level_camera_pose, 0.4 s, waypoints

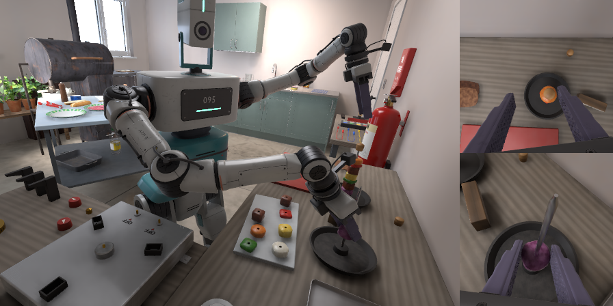R 341 406 496, 59 79 17, 28 0 -96, 42. L 484 156 811, 36 93 -10, -27 0 -96, 65. Base. Camera 490, 3 39 92, 100 -6 0
R585601374559579517528500404042 L621539453536593490473500404065 B500500500

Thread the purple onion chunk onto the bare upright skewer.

R585611374559579517528500404040
